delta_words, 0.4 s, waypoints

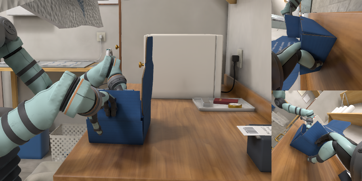R -76 219 826, 17 85 50, 33 -53 78, 49, tips 12 8 104, 18 69 106, 3 71 106. L -14 278 1097, 53 84 -8, 7 5 100, 3, tips 12 -25 104, 18 -40 105, 6 -42 104. Base. Camera 298, 0 17 99, 100 0 0

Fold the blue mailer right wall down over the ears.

R right 19 up 15 away 39 tipaway 9 ccw 11 tipright 4 open 1t500500500i500502499m500500500 L right 1 down 8 near 1 tipright 1 close 3t506464481i497522487m498508495 B500500500
